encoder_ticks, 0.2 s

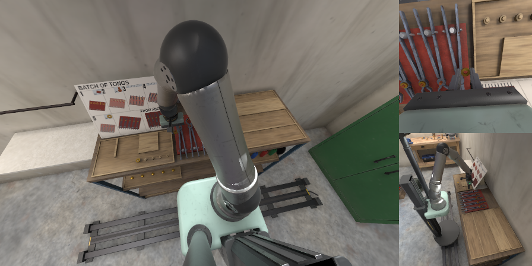R joints -38 24 -12 122 8 35 20, 414 192 74, 0 0 -100, 0 100 0, 21. Torso joints 508. Base. Camera 0 137 685, 52 -10 -85, -19 -98 0
1620,2319,1911,3435,2144,2449,2272,21,508,0,0,2048

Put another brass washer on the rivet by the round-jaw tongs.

1695,2329,1907,3421,2145,2454,2194,0,508,0,0,2048
